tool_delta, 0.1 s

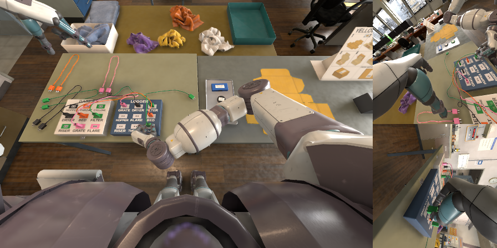R -205 624 230, 3 61 79, -100 -3 5, 8, tips 19 39 152, 23 78 155, 9 56 78. L -468 349 468, 0 100 0, -97 0 -26, 85, tips 22 14 152, 22 -129 153, 8 -54 93. Base. Head 0 69. Camera 697, 0 93 36, 100 0 0

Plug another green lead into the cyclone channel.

R503498506501500499492t506516496i503481494m500500500 L499500500500500500499t500500500i501500500m500501500 B500500500
